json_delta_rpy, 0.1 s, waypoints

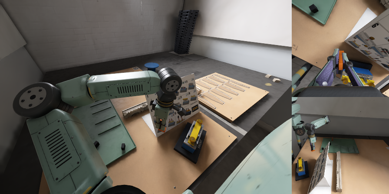R 446 -261 168, 1 0 -100, 56 -83 0, 7. Base. Camera 230 -44 575, 67 -41 -62, -52 -86 0

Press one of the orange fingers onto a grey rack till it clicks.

{"arm": {"position": {"x": -15.6, "y": -28.3, "z": 7.8}, "rotation": {"roll": -0.4, "pitch": 0.2, "yaw": -2.5}, "grip": 0.00}, "base": {"forward": -0.3, "left": -0.1, "turn_left": 0.0}}
